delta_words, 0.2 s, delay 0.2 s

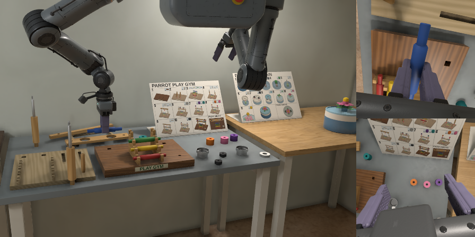R 222 180 1705, -31 87 40, 79 0 62, 94. L -286 453 1388, -1 100 0, -35 0 94, 19. Base. Camera 615, 1 28 96, 100 -3 0

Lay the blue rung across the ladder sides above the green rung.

R right 0 L right 83 up 12 away 48 ccw 1 close 19 B500500500
